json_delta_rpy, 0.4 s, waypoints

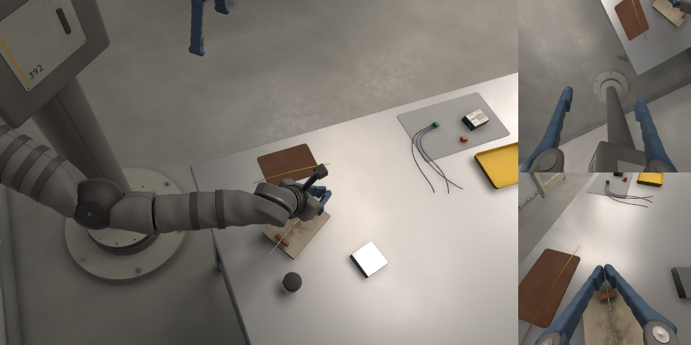R 729 144 35, 30 67 -68, 95 -29 14, 0. L 350 225 310, 0 0 -100, 18 -98 0, 124. Camera 748 -335 926, -18 44 -88, 86 50 7

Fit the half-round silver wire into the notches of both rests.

{"right": {"position": {"x": 0.1, "y": -0.1, "z": -6.2}}}
